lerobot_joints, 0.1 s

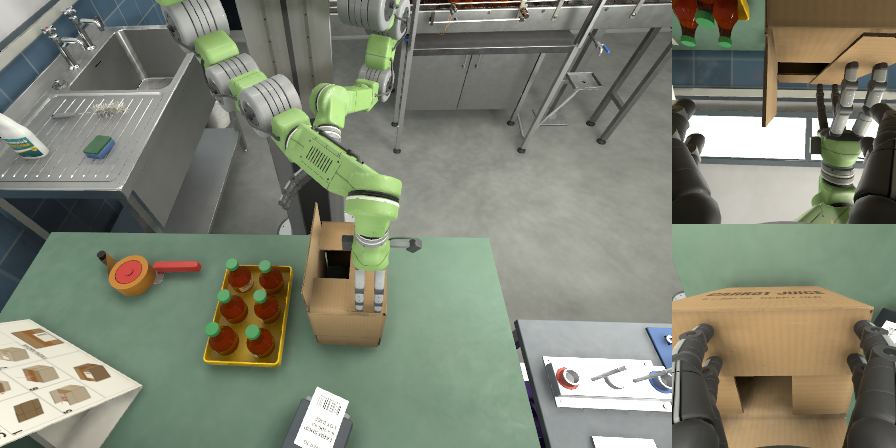R joints -29 58 30 10 42 -120 83, 618 108 242, 0 1 -100, 98 -21 0, 126, tips 19 -74 146, 18 74 146, -18 74 146, -18 -75 147. L joints -34 -56 67 109 -5 -67 -49, 477 31 308, 89 -19 -41, 21 98 0, 126, tips 18 86 139, 18 -87 138, -18 -87 138, -18 86 139. Torso joints 822. Base. Camera 942 25 897, -58 4 -82, 13 99 -5
{"right_j1.pos": -29.4, "right_j2.pos": 57.8, "right_j3.pos": 30.3, "right_j4.pos": 9.7, "right_j5.pos": 41.6, "right_j6.pos": -120.5, "right_j7.pos": 82.8, "right_grip.pos": 100, "right_thumb_x.pos": 18.6, "right_thumb_y.pos": -74.3, "right_thumb_z.pos": 146.4, "right_index_x.pos": 18.4, "right_index_y.pos": 74.3, "right_index_z.pos": 146.4, "right_middle_x.pos": -18.4, "right_middle_y.pos": 74.3, "right_middle_z.pos": 146.0, "right_ring_x.pos": -18.4, "right_ring_y.pos": -74.6, "right_ring_z.pos": 146.5, "left_j1.pos": -34.2, "left_j2.pos": -56.3, "left_j3.pos": 66.7, "left_j4.pos": 108.6, "left_j5.pos": -5.3, "left_j6.pos": -67.3, "left_j7.pos": -49.0, "left_grip.pos": 100, "left_thumb_x.pos": 18.3, "left_thumb_y.pos": 86.0, "left_thumb_z.pos": 139.3, "left_index_x.pos": 18.4, "left_index_y.pos": -87.2, "left_index_z.pos": 138.3, "left_middle_x.pos": -18.4, "left_middle_y.pos": -87.3, "left_middle_z.pos": 138.2, "left_ring_x.pos": -18.4, "left_ring_y.pos": 86.2, "left_ring_z.pos": 138.9, "t1.pos": 821.6, "forward.pos": 0.0, "left.pos": 0.0, "turn_left.pos": 0.0}

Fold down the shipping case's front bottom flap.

{"right_j1.pos": -29.4, "right_j2.pos": 57.2, "right_j3.pos": 29.1, "right_j4.pos": 10.4, "right_j5.pos": 40.6, "right_j6.pos": -119.3, "right_j7.pos": 82.2, "right_grip.pos": 94, "right_thumb_x.pos": 19.3, "right_thumb_y.pos": -68.5, "right_thumb_z.pos": 148.5, "right_index_x.pos": 18.4, "right_index_y.pos": 69.3, "right_index_z.pos": 148.2, "right_middle_x.pos": -18.4, "right_middle_y.pos": 67.9, "right_middle_z.pos": 148.2, "right_ring_x.pos": -18.4, "right_ring_y.pos": -64.9, "right_ring_z.pos": 149.7, "left_j1.pos": -33.3, "left_j2.pos": -55.8, "left_j3.pos": 67.4, "left_j4.pos": 108.2, "left_j5.pos": -4.2, "left_j6.pos": -67.6, "left_j7.pos": -49.7, "left_grip.pos": 100, "left_thumb_x.pos": 18.3, "left_thumb_y.pos": 74.9, "left_thumb_z.pos": 145.9, "left_index_x.pos": 18.4, "left_index_y.pos": -75.2, "left_index_z.pos": 145.9, "left_middle_x.pos": -18.4, "left_middle_y.pos": -75.3, "left_middle_z.pos": 145.7, "left_ring_x.pos": -18.4, "left_ring_y.pos": 74.8, "left_ring_z.pos": 145.9, "t1.pos": 820.9, "forward.pos": 0.0, "left.pos": 0.1, "turn_left.pos": 0.0}
